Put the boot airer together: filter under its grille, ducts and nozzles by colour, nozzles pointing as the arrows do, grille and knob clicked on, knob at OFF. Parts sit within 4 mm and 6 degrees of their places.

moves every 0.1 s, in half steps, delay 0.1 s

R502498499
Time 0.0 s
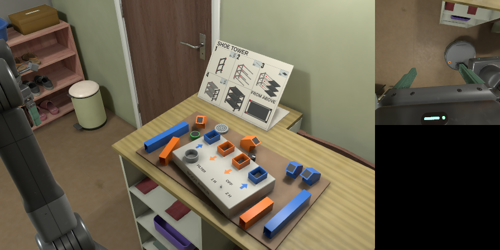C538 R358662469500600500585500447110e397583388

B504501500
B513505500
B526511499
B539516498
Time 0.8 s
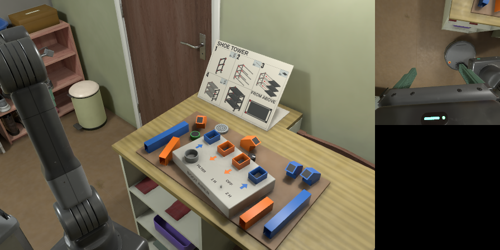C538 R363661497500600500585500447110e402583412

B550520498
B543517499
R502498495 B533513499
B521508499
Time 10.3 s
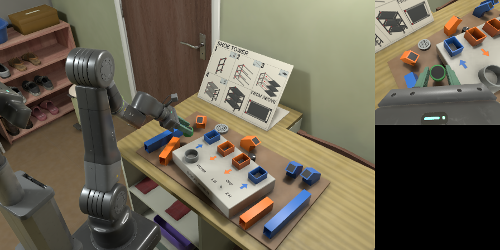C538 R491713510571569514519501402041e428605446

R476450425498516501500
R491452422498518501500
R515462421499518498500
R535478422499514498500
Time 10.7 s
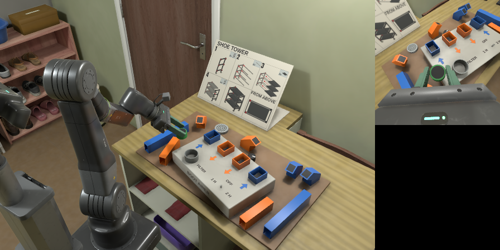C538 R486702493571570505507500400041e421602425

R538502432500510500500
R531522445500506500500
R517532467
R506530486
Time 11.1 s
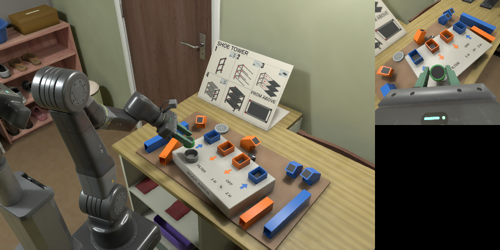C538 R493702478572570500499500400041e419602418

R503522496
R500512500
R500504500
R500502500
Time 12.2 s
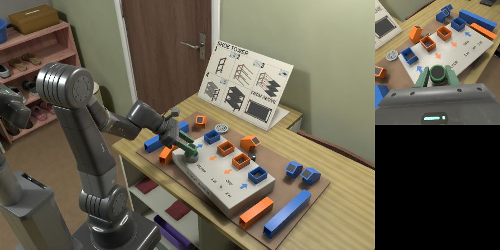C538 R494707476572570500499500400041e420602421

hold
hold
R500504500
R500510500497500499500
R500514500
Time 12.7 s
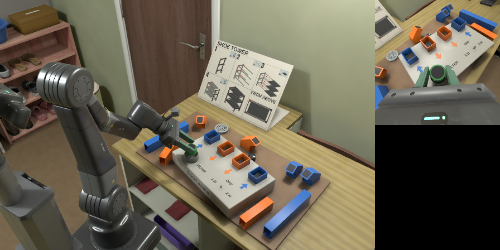C538 R494707477572570500499500400041e420602422

R500514500
R501516497
R500520500
R500518500
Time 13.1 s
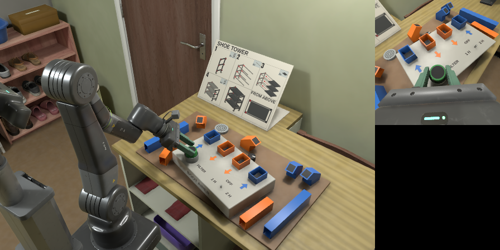C538 R494711476572569499499499400041e422602426

R500512500
hold
hold
hold
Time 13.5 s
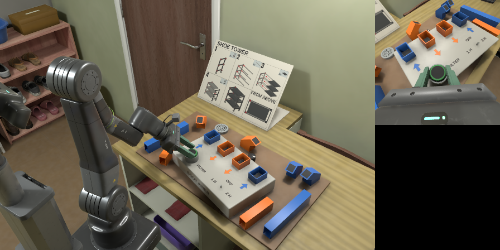C538 R494714477572569499499499400041e424602429

R500500500500500500513
hold
hold
hold
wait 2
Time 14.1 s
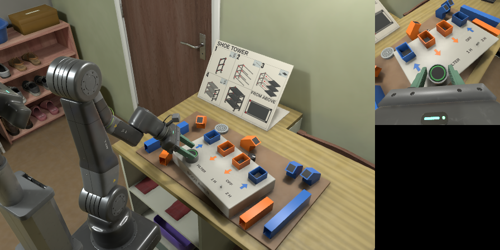C538 R494714477572569499499499400054e424602429

R501490502
R505472506
R517460521501502502500
R534456541
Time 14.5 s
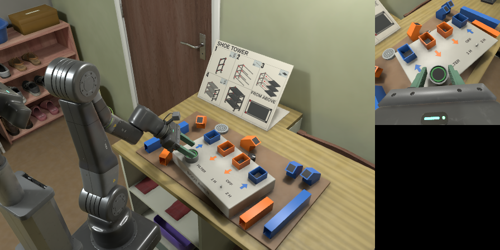C538 R495711477572569499499499400054e423602427

R547464559500502504500
R558476572501502506500
R561486579501504506500
R559492580501504506500
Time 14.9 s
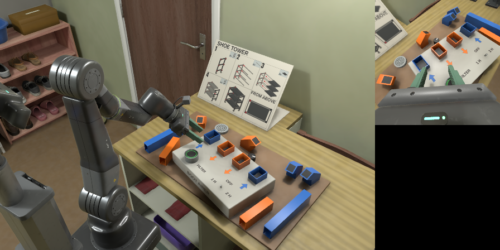C538 R505703490569572498497500400054e426603433

R558500581501504506524
R554506583501504506500
R550518583501504506500
R545532583502502508500
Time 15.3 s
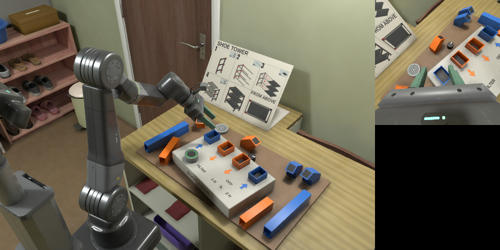C538 R517703508565576496494500400054e435607450

R539546579502502508500
R529556573501504506500
R521564561502502504500
R514566547502502504500
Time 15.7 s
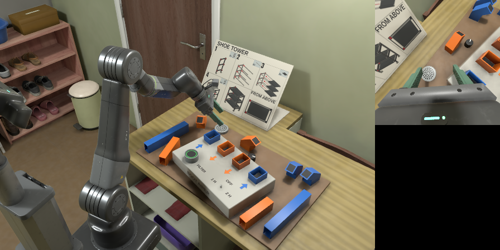C538 R526713526560580494491499400078e445616469

R508556530
R503544516
R500530504
R500516500
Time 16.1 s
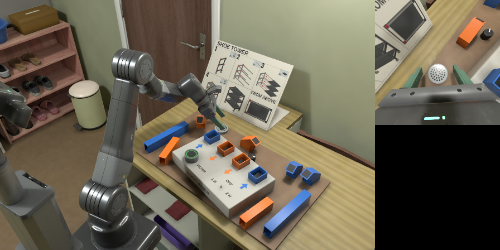C538 R528726534559581494490500401078e451623479

R499506498
R499502498
hold
hold
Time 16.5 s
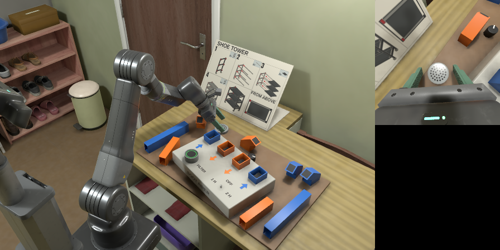C538 R529729534559581494490500400078e451624481

hold
hold
R498498496
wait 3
R499510498501500502500
R501520497
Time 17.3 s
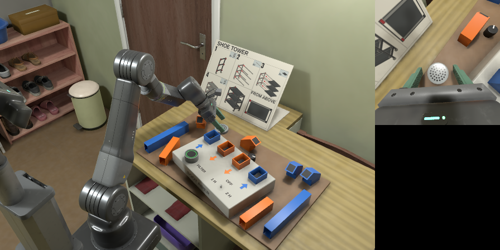C538 R528729534559581494490500400078e451624480

R501522497
R499518498
R499510498
R499504498
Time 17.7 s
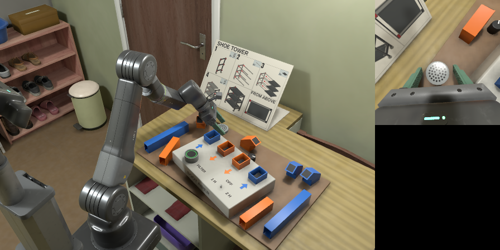C538 R529733534558581494490500400078e453626482

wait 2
R499498498500500500460
R499498498500500500460
R499498498500500500460
hold
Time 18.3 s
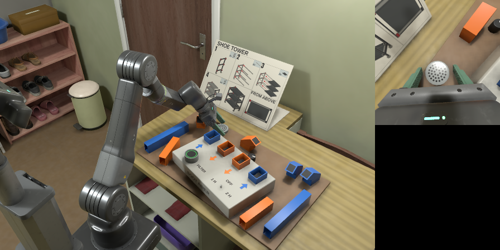C538 R529734534558581494490500400078e453626483

hold
R499498498500500500460
R499496498500500500490
R499478498500500500490
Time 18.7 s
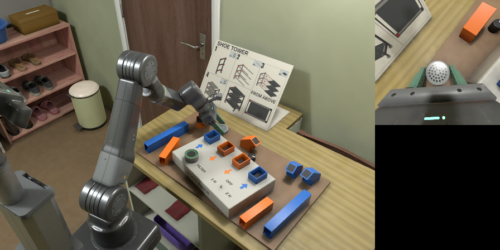C538 R529734534558581494490500400060e453626483

R498456496500500500490
R493434490
R489420481
R479414466500498500500
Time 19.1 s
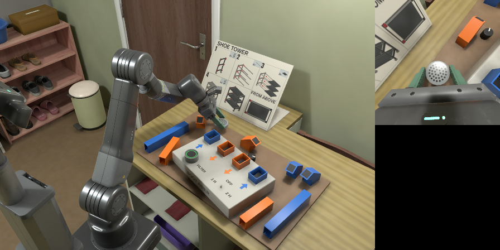C538 R528723532558581494490500400060e450622478

R470420448500496500500
R458438429500496500500
R451458419500496500500
R449472414
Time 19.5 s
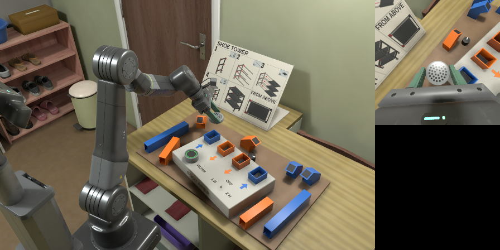C538 R520708519558581496493500400060e442612462

R447480410500498500500
R445486411500496500500
R445490411500496500500
R444498409498498501500
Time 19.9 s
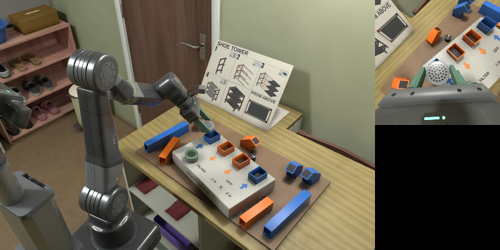C538 R509704500559581498496501400060e431605443

R444504414498498501500
R451512424500498500500
R459520435500498500500
R472526456
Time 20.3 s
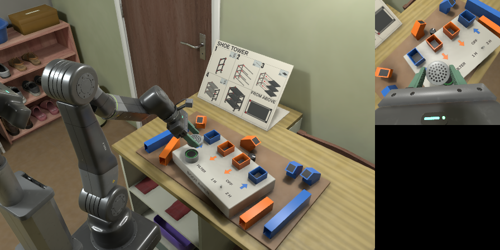C538 R498705482559581499498501400060e422602425

R483528475
R495522489
R498512496
R500506500
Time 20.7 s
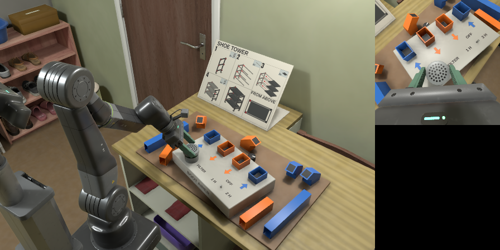C538 R495711476559581499498500400060e420602422

hold
R500500500
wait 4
R501500502
hold
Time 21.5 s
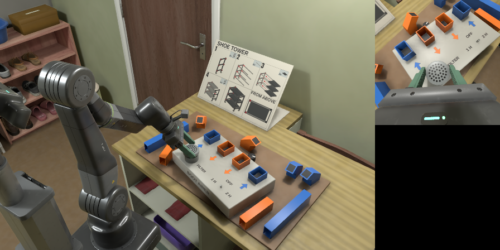C538 R495711476559581499498500400060e421602423

hold
hold
R500506500
R500510500
R500512500498500501500
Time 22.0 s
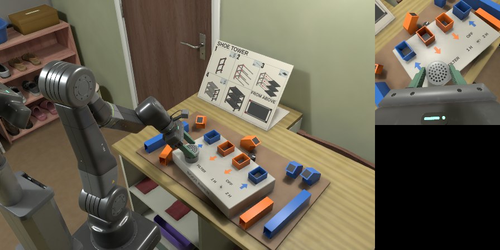C538 R495712477559581499498500400060e421602424

R500512500
R500514500
R500516500
R502520499501500502500
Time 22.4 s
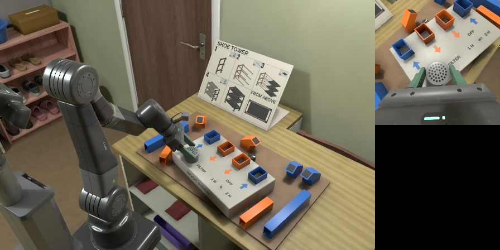C538 R495715477558581499498499400060e423602426

R502526499
R504532498500500504500
R504536500
hold
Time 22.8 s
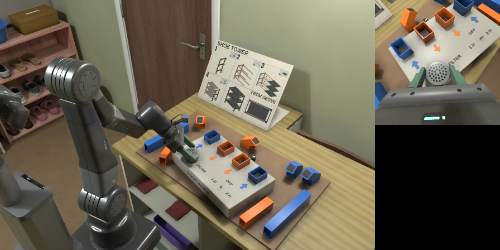C538 R495716477559581499498500400060e424602428

R504502503500500500500
hold
hold
hold
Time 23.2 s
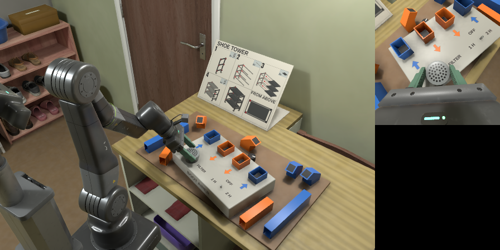C538 R495716477559581499498500400060e423603427

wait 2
R501500502
R500500500
hold
R500498500
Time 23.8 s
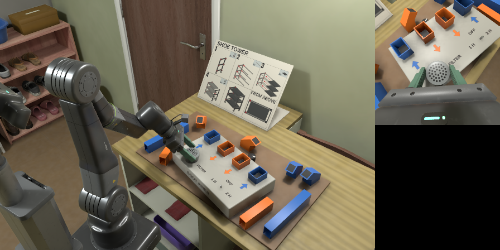C538 R495716477559581499498500400060e423602427

R500496500
hold
hold
hold
R500498500
R500500500498500501514
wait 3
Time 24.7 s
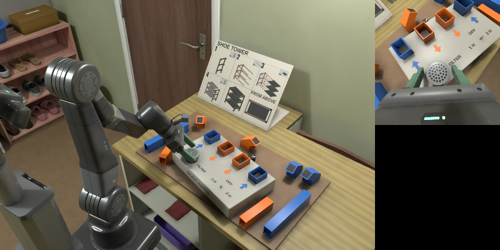C538 R495716477559581499498500400074e423602427

R497498499
R489482501
R479464503500496500500
R467448510502482504500
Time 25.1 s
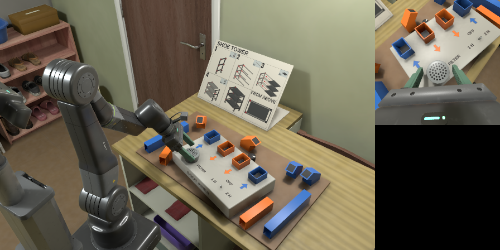C538 R493713477559581499499499400074e422602426

R455440518501464506500
R447450533497448508500
R443468548496438511467
R447496560495434512500
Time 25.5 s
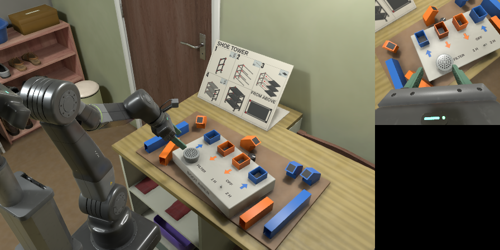C538 R483702482552584516530499404074e415603408

R454520565495432512500
R466540568494432510500
R480550563493434508500
R491558549493444508500
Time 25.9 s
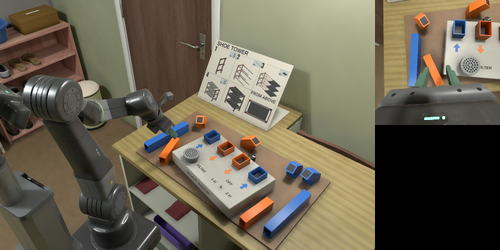C538 R474707496533588534573499432041e416603409

R497562530494454505500
R498554514496470502500
R498540505498484501500
R498524501
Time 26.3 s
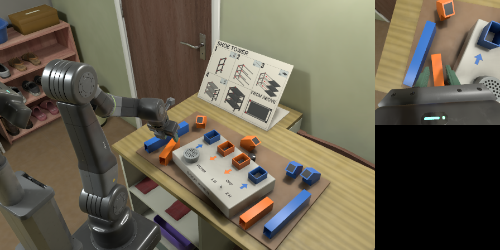C538 R473719503519591538590500456041e422602425

R500512500
R499506498
hold
hold
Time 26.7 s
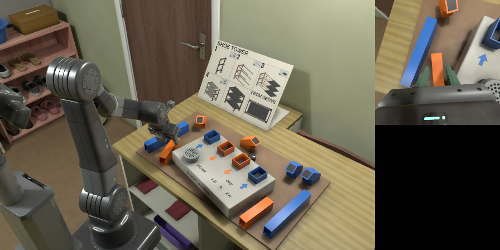C538 R473722503518591538590500457041e423602429

hold
R500520500
R500538500
R500540500
R500534500
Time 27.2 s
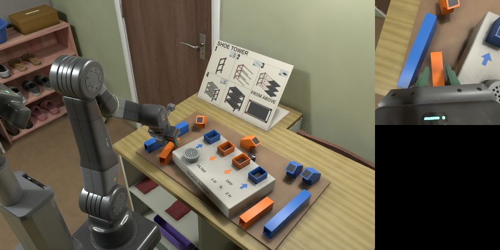C538 R473726503518591538590500457041e425603433

R500520500
R500508500500498500460
hold
hold
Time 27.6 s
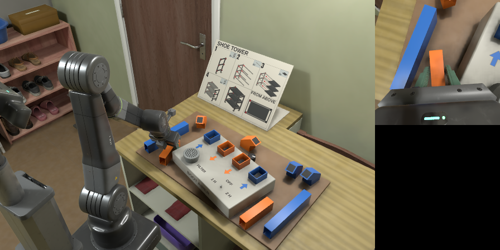C538 R473731503518591538590500457041e427604439

hold
R501496497
R501476497500502500500
R501454497504508503500
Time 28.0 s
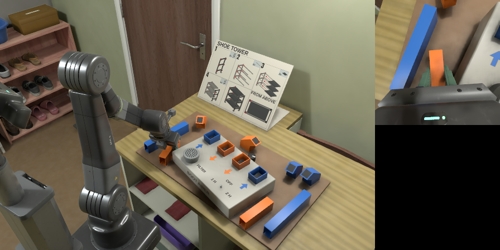C538 R473731503518591538591500458030e427604438

R506434495512528507500
R515422490520550513500
R523420484525566519500
R530424479529574523500
